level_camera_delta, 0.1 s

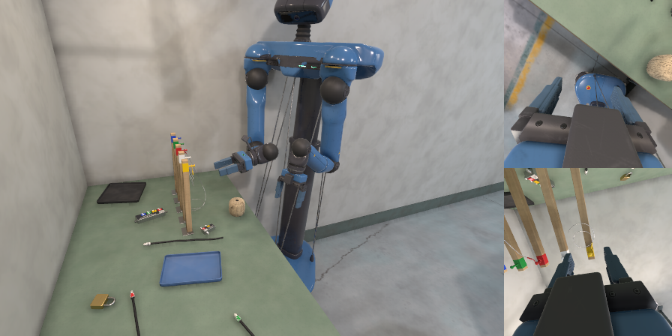R -106 428 916, -90 21 -38, 39 0 -92, 58. L 177 551 906, -15 98 -16, -73 0 68, 94. Base. Camera 700, 2 42 91, 100 -5 0

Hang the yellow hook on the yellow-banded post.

R500501500500500500533 L500500500 B500500500
